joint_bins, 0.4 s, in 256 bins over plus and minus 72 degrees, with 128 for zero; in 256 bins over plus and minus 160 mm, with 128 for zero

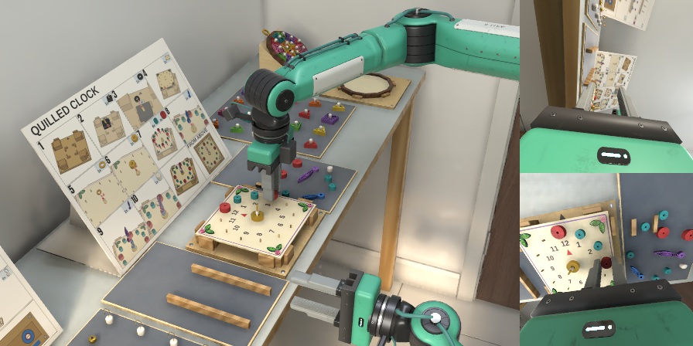R joints 85 22 -88 86 85 -89 64, 631 -54 54, 0 0 -100, 0 -100 0, 20. L joints -10 33 -36 137 -56 -52 158, 476 188 59, 100 1 1, -1 0 100, 44. Torso joints 547. Base. Camera 207 874 768, 36 -75 -55, -91 -42 -3

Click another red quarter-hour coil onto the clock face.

128 128 128 128 128 128 128 0 128 128 128 128 128 128 128 103 128 128 128 128
